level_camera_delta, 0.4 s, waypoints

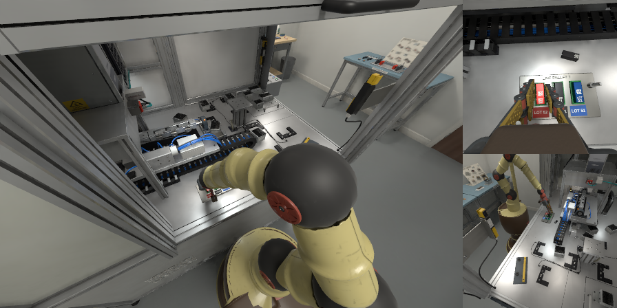R -133 743 427, -19 89 41, 90 -1 44, 24. Base. Camera 795, 0 75 66, 100 0 0

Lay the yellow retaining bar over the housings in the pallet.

R500487500500500500503 B500500500
